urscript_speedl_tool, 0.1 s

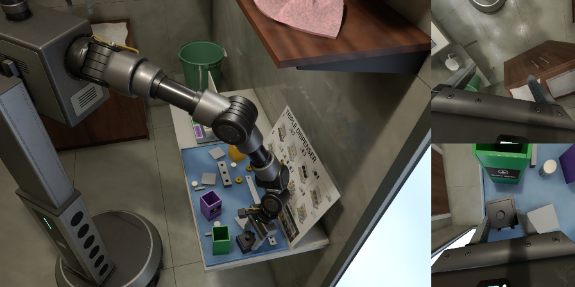R 131 1062 574, -30 94 -13, -41 0 91, 55. L -591 681 1483, 0 100 0, -88 0 47, 110. Camera 1941, 1 72 69, 100 -1 0

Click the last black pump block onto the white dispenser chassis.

speedl(in_tool([0.016, 0.000, -0.047, 0.00, 0.00, 0.00]), a=5) # right
rq_move(153) # right
speedl(in_tool([0.000, 0.000, 0.000, 0.00, 0.00, 0.00]), a=5) # left
rq_move(0) # left
